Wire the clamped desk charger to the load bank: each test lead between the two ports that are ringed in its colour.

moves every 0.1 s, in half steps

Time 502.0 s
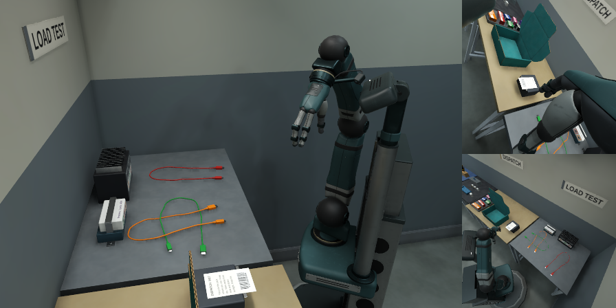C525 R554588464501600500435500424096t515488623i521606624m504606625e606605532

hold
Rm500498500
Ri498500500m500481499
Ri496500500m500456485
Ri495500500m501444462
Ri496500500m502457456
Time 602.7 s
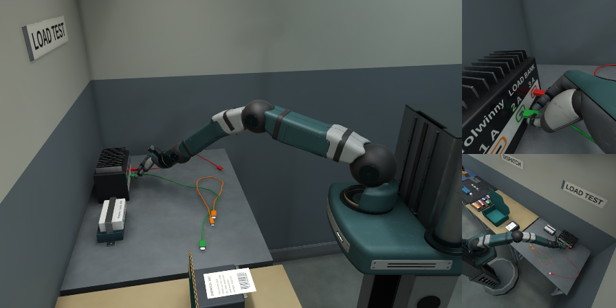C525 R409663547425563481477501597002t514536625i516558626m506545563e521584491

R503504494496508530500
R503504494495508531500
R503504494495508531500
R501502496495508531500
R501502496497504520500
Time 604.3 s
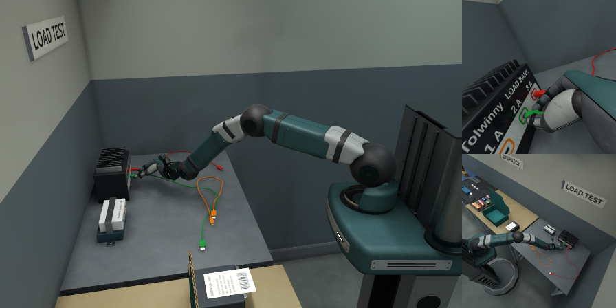C525 R409663546408537486485501599001t515536625i516558626m506545563e520588491

R496500501493502499500t502521492i504478491
R494500500490502499500
R493500499489502497500m500500499
R493500499489502497500
R493500499493502499500
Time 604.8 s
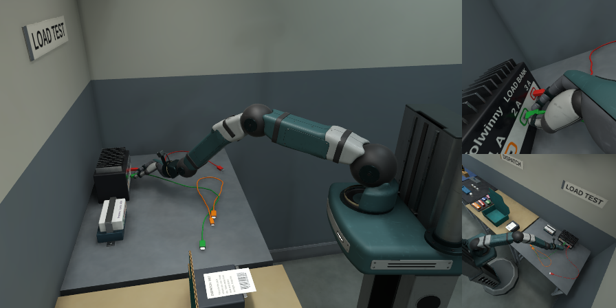C525 R409663546409538485487509599000t512537624i517558626m506545563e520587491

hold
hold
R494500497494502503500t505522492i502477490
R494500497489504503500i503477490
R494500497487504504500t506523491
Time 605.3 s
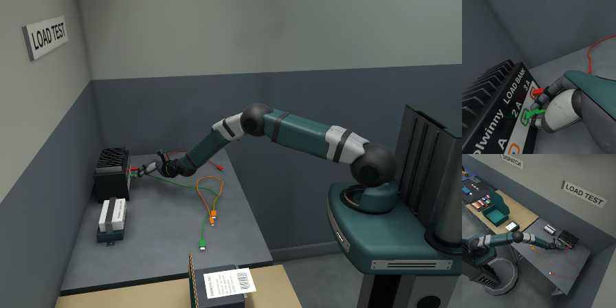C525 R409663546408536484489514598000t511537624i519558626m506545563e520587491

R494502497487504504500i501477489
R496510496487504504500
R496514496487504504500
hold
hold
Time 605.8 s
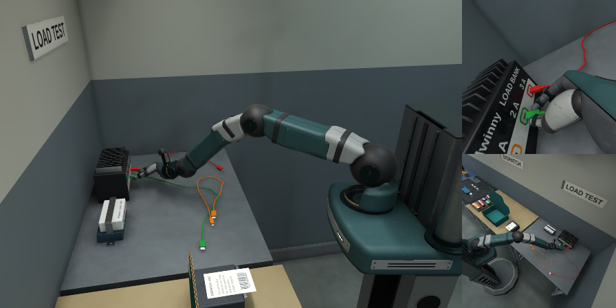C525 R409664546406531485492524597000t510537624i518557626m506545562e520588491

R494498497
R494494497
R494494497
hold
R494504497
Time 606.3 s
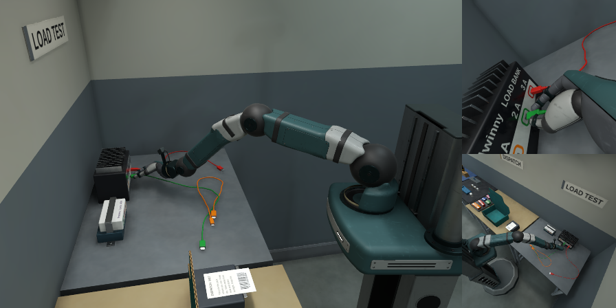C525 R408663546406531485492524597000t510537624i518557626m506545562e520587491

R494508497
R494508497
hold
R494500497
R496498496
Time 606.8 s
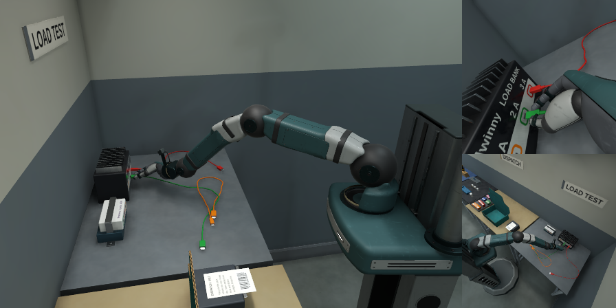C525 R408664546406531485492524597000t510537624i518557626m506545562e520588491

hold
R494500497
hold
hold
R494498497496500496500t508525490i503474488
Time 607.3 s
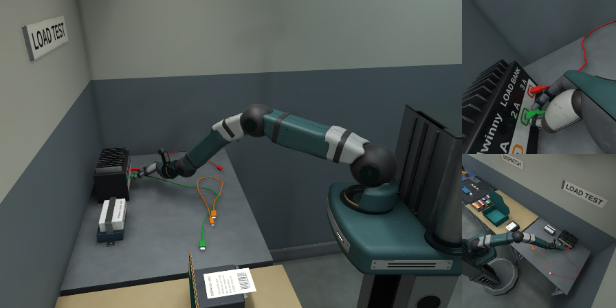C525 R408663546406531485492524597000t510537624i518557626m506545562e520587491

R493494496493500493500t507527488i503472486
R493494496494500492500t508528488i504471486
R493498496494500492500
R493502496493500490500
R493508496494500492500
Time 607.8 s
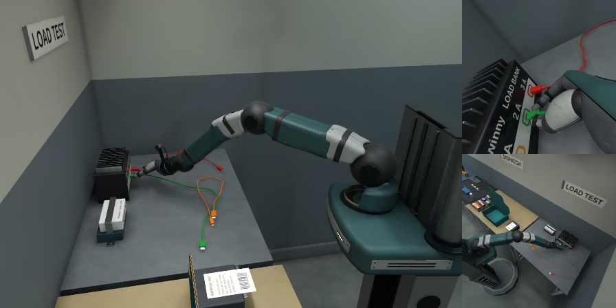C525 R408662546408536483494530595000t509537624i516557626m506545562e520585491

hold
R493506496497500497500
R491498494499500499500
R491492494
hold
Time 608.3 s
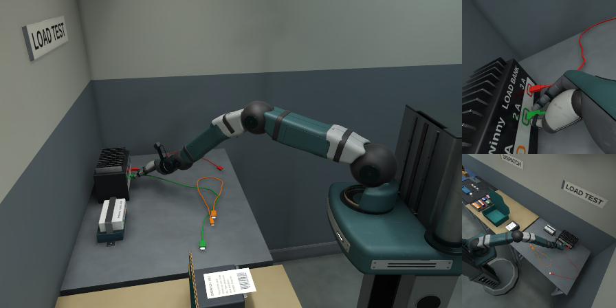C525 R408662546409538483495532595000t509537624i516557626m506545562e520585491

hold
R494506494
R494512494
hold
hold
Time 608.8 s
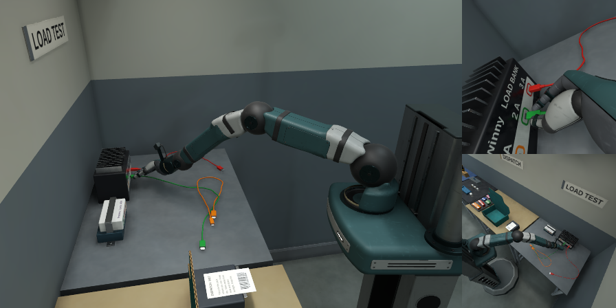C525 R408663546409538483495532595000t509537624i516557626m506545562e520585491

R491498494
R491494494
R491494494
hold
R494506494
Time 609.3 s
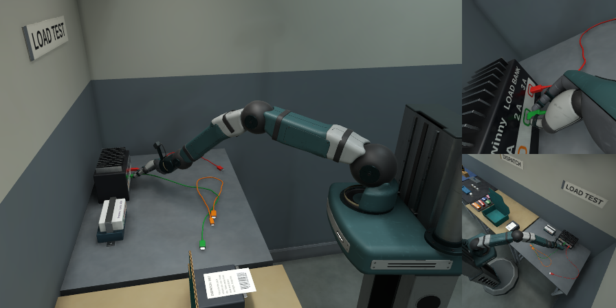C525 R408662546409538483495532595000t509537624i516557626m506545562e520585491

R494512494
R493512496
R491506494
R491498494
R491494494
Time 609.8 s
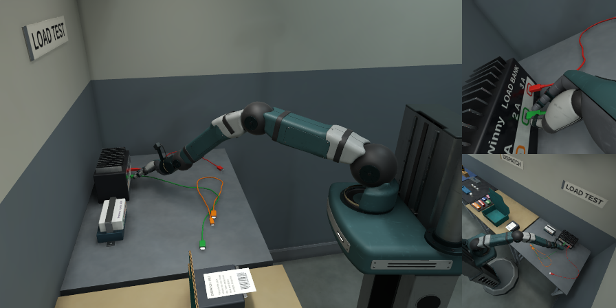C525 R408663546409538483495532595000t509537624i516557626m506545562e520586491

R491494494
R494500494
R494506494
R493512496
hold
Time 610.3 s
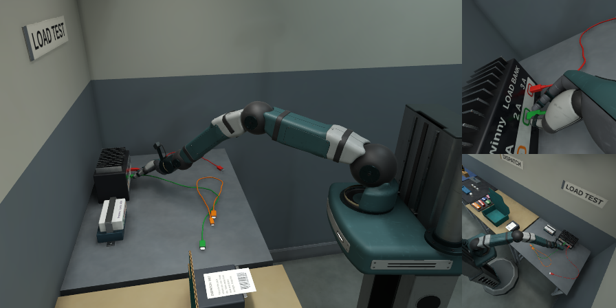C525 R408663546409538483495532595000t509537624i516557626m506545562e520586491

hold
R493502493
R493500493
R493500496
R493500496
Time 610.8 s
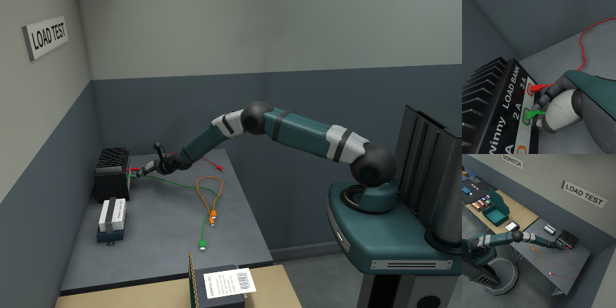C525 R408663546409538483495532595000t509537624i516557626m506545562e520586491

hold
hold
R494500494
R493498496
hold
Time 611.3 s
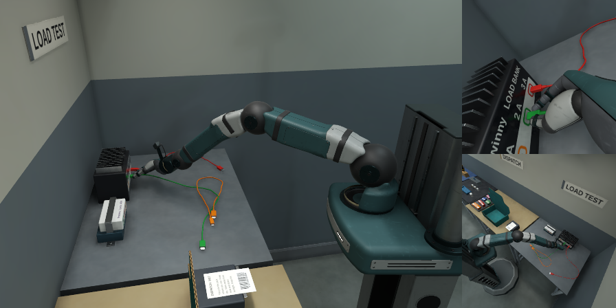C525 R407662546409538483495532595000t509537624i516557626m506545562e520585491

R493502496
R493506496
R493510496
hold
hold
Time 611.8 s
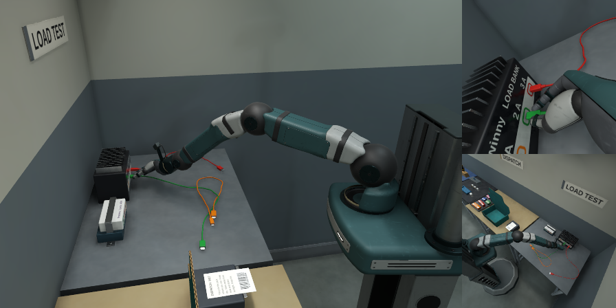C525 R407663546409538483495532595000t509537624i516557626m506545562e520586491

R491500494
R491496494
R493496496
R493500496
R493506496
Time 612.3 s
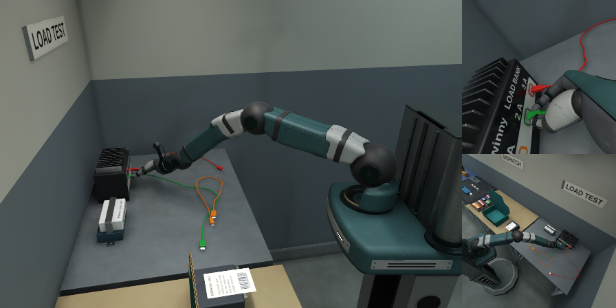C525 R407662546409538483495532595000t509537624i516557626m506545562e520586491

R493510496
hold
hold
R493498496
R493496496
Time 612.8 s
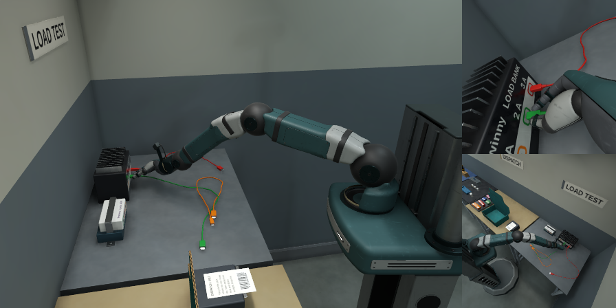C525 R407663546409538483495532595000t509537624i516557626m506545562e520586491

R493496496
hold
R493504496
R493508496
hold
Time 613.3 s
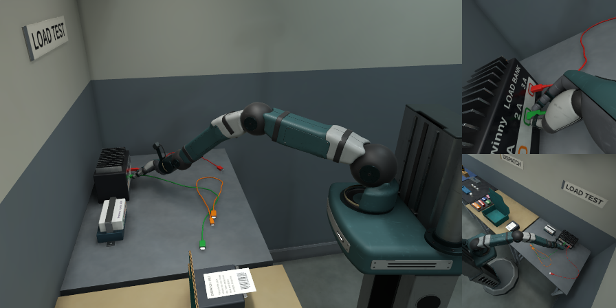C525 R407663546409538483495532595000t509537624i516557626m506545562e520586491

hold
R493502496
hold
R493500496
hold
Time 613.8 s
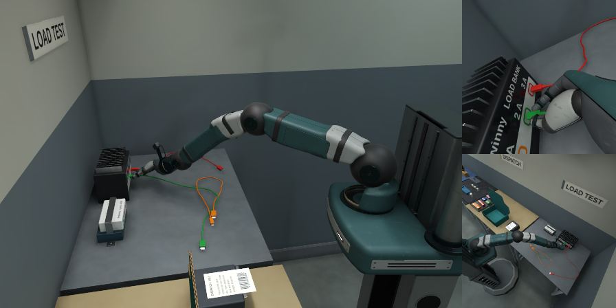C525 R407663546409538483495532595000t509537624i516557626m506545562e520586491

hold
R493500496t509529487i506470485
R491498494t509530486i506469484
R490498496
Rt510530486
R490502496
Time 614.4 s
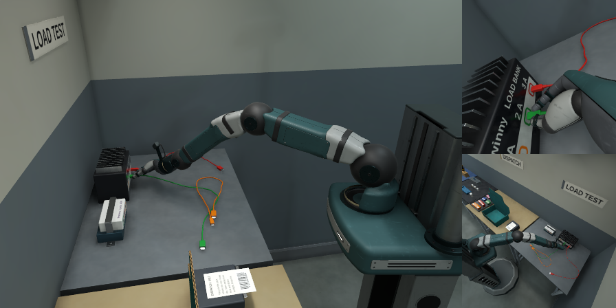C525 R407663546409538483495532595000t508538623i516557626m506545562e520586491

R490506496
R489506494
hold
R490504496
R490502496
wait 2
R494502497t505516495i502483494
R500502497t501500500i500499500
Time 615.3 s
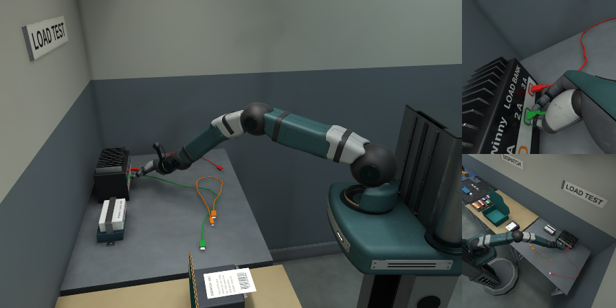C525 R407663546409538483495532595000t508537624i516558626m506545562e520586491

R501502499t500498500i500502500
R503500497t500496500i500503500
R510492498t502490500i500509499m500500502
R520480503t504491500i499509499m500499507
R530462507501502499500t505494501m500499505
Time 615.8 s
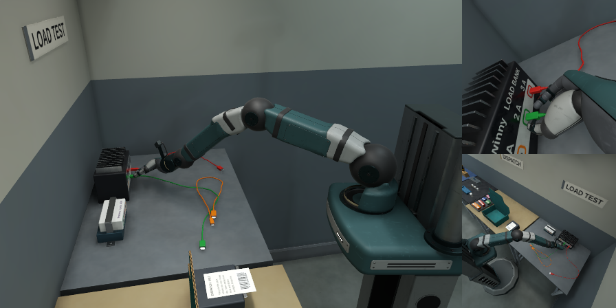C525 R410660546409538483496531595013t511528624i515567625m506544566e521582491

R534450508501502499500i499502500m500498505
R531448505t503500500i500499500m500500505
R525454503500502500500t502500500i500498500m500500505
R514472503m500501504
R504490499
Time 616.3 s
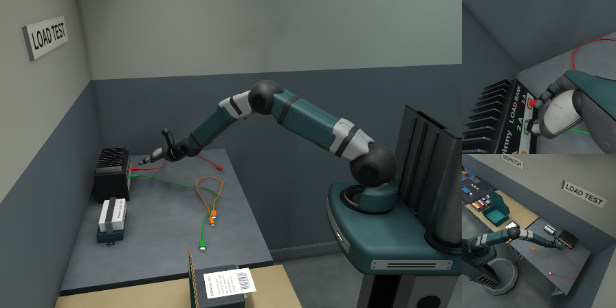C525 R416649547409539485498531595014t515527624i515567625m507543573e526570490

Rm500500502
hold
R501500499501498499500t500494500i500506500
R515500487510492490500t500492500i500508500
R529498473520484483500
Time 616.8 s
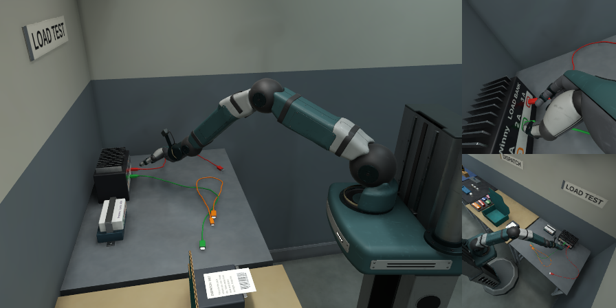C525 R418650545411543484495526596022t515521625i515573625m507543574e526568490

R548496454532474473500
R560498439541464464500
R573498426548456457500
R578498417550450454500
R581500412550448454500
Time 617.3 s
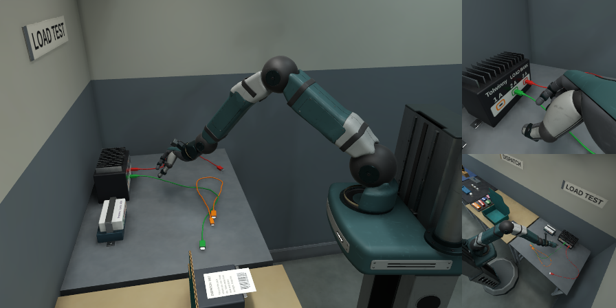C525 R437650529439577481464495593025t515519624i515575625m507543574e534552483

R581502412549444456500
R583502410549442456500
R583502407549440459500
R583504407548438460500
R583506407546436461500
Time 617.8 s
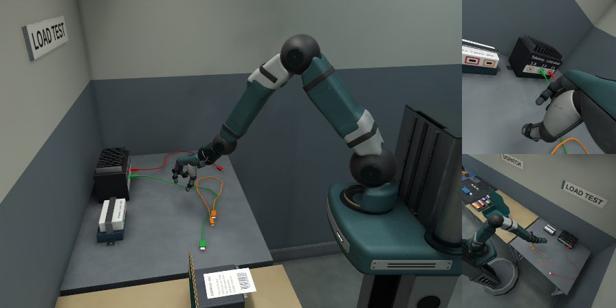C525 R460652507477597499419482555025t515519624i515575625m507543574e544537473

R580508410542436463500
R578510412539438466500
R573514420536442471500
R564516429531448477500
R549516444522460483500
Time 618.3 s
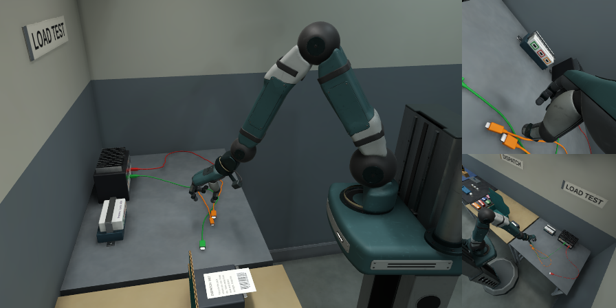C525 R480655489496597525400495504026t515519624i515575625m507543574e553529464

R534512460515470487500
R518506479508484491500
hold
hold
R499500499
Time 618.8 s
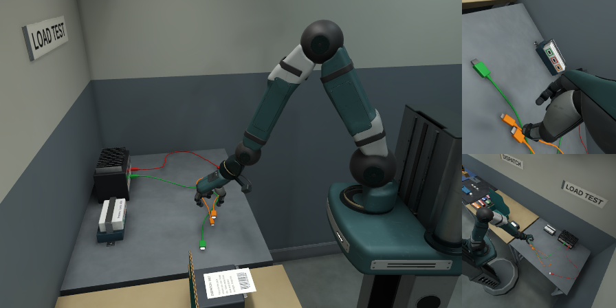C525 R484656485498595530400499494025t515519624i515575625m507543574e554528462

R496498501499502501500t501506500i500495500
R485490516494510503500
R468480536490520507500t500506500i500495500
R447468560485532513500t500504500i500495500
R431464578480540517500t500503499
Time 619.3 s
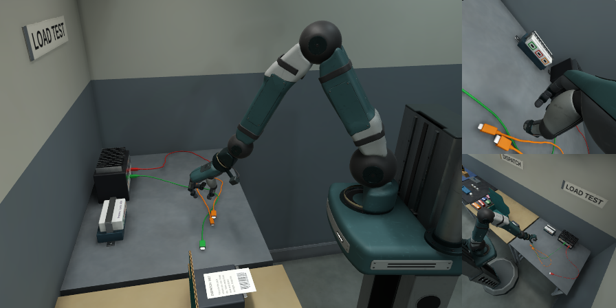C525 R475651493496597522401493511016t515526624i515569625m507543574e554529464

R419470594475548520500t501513497i502487497m500500498
R412478604471552524500t500505499i500495499m499500500
R408488608469554529500t501513497i502487496m500500498
R409496610469552531500t500494502i499506502m500500501
R409500610469552531500t499493502
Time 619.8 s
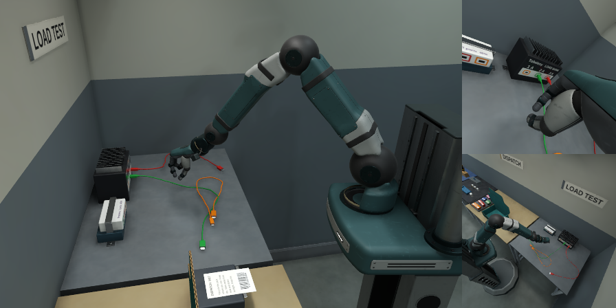C525 R451648519479598501420482557003t516534623i516561624m506543573e544538474

R409502610468550533500t499491502
R411504611468550536500
R412504610466548537500
R415504604466546537500
R418506598468542536500
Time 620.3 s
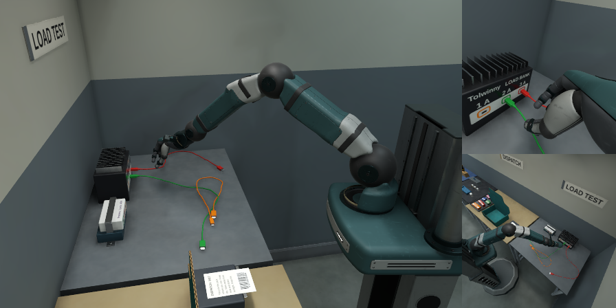C525 R427648545448585487456487589013t515527624i516567626m506543574e532557487

R426508590469538534500
R434510581472532531500
R450508566479526527500
R465506547485518519500
R482504524493510510500
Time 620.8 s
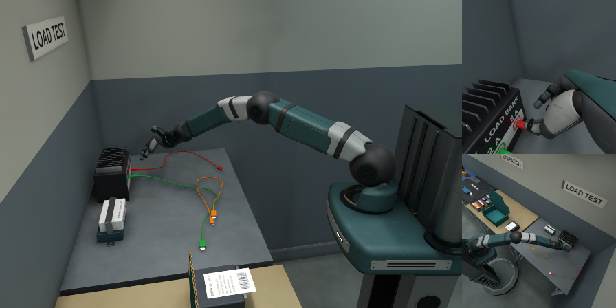C525 R412649561429568486480500598013t515527624i516567626m506543574e525579495

hold
hold
hold
R493516499500500500500
R486534497
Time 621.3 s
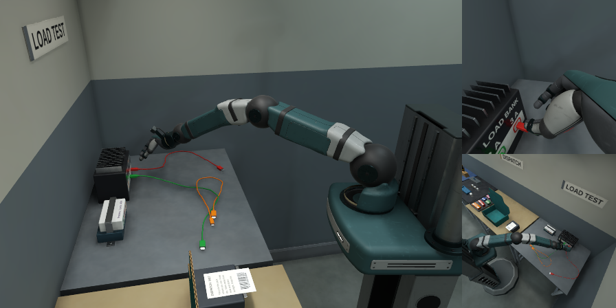C525 R411651562428568486480500598013t515527624i516567626m506543574e524582496

R482548496499498501500
R480546497
R483540497
R486532497
R487524499
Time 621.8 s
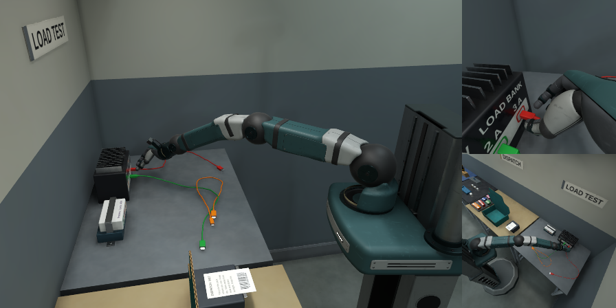C525 R407661561428567485479500598013t515527624i516567626m506543574e522595496

R489520497
R493512499
R497504500500500500500
R500500500
hold
Rt500505500i500494500
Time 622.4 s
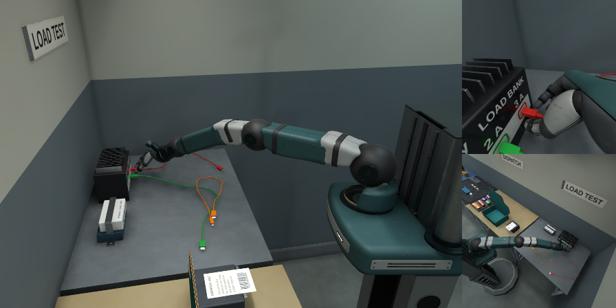C525 R405664561428567484479500598013t515527624i516567626m506543574e521601496

hold
Rt500505500i500494500
Rt500504500i500493500
Rt500504500i501494500
Rt500504500i501493500
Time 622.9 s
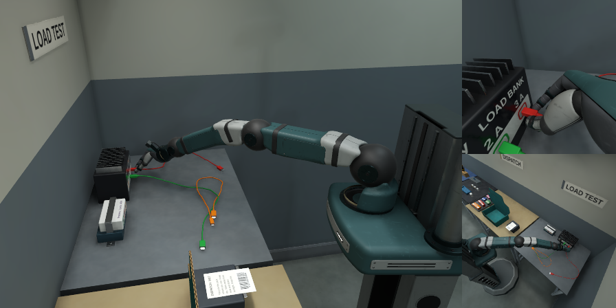C525 R405664561428567484479500598003t515533624i516559626m506543574e521601496

Rt500501500i501496499
Rt501509497i502487495m500500499
Rt502519493i504479491m500500497
Rt503525490i505474488
Rm500500497
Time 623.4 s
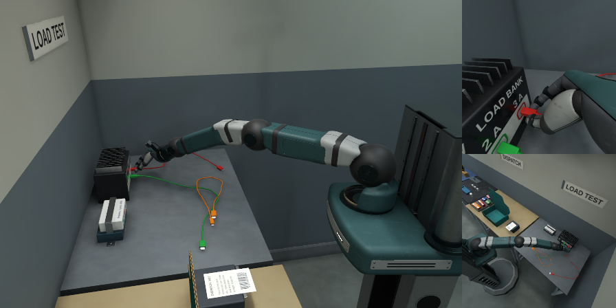C525 R406664561428567484479500598000t517535624i521557626m506543572e521601496

Ri500474487m500500497
Ri504474488m500500497
Rm500500497
hold
Rm500500497
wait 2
R499498499t503528488i506470485m500500497
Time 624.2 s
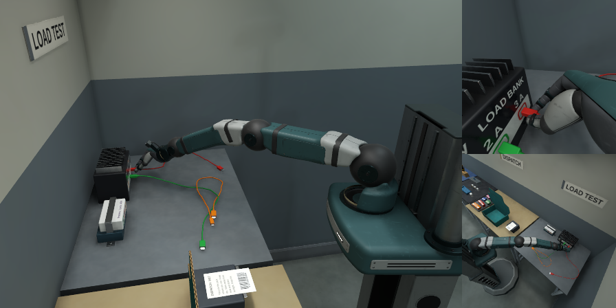C525 R405664561428567484479500598000t515535624i516557626m507544566e521601496

R497496497t503529487i506469484
R494496497m500501498
R494498497t504529487m500501499
R493502496m500501499
R491506494
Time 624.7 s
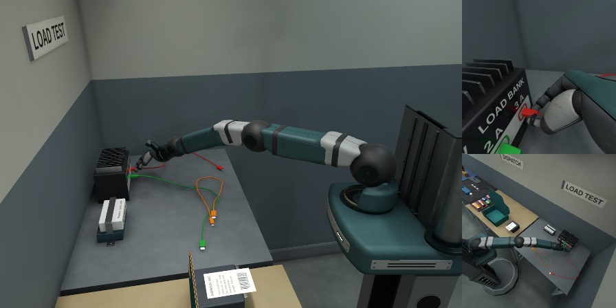C525 R405663561428567484479500598000t514535624i516557626m507545563e521602496

hold
hold
R493500496
R493496496
hold
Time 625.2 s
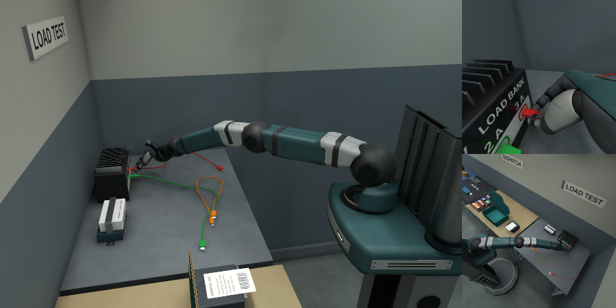C525 R405663561428567484479501598000t514536624i516557626m507545563e521603496

hold
R493502496t507529487
R491506494
hold
hold
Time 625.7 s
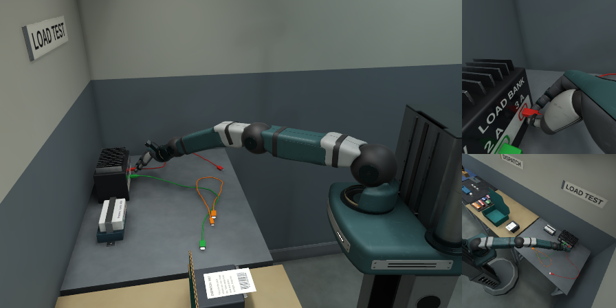C525 R405664561428567484479500598000t514535624i516557626m507545563e521604496

R491502494
hold
R491500494
hold
R491502494
hold
Rt506522491i505476489
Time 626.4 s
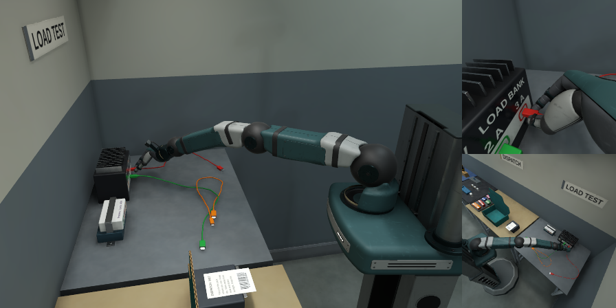C525 R405663561428567484479500598000t514535624i516557626m507545563e521603496

R499502496t502508498i501491497
R503502497t500499500i500501500
R503500497t500497500i500503500
R504498499t500495500i500504500
R507490501t500490500i499509499m500499505
